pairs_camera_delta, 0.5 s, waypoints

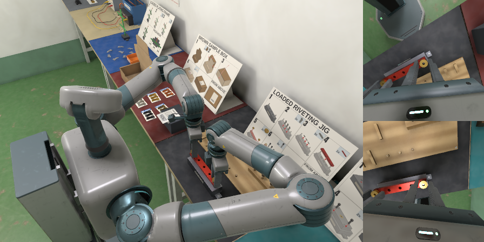R 135 231 1071, 4 74 67, 13 66 -74, 34. L 53 130 1183, 4 74 67, -14 -66 74, 34. Base. Camera 1804, -4 -74 -68

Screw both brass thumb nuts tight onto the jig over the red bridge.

R: position x=+1 y=+0 z=+0 rotation rx=-2.3 ry=-48.3 rz=-43.9 | L: position x=+0 y=+0 z=+0 rotation rx=-2.8 ry=-48.2 rz=-44.0 | base forward=+0 left=+0 turn_left=+0.0
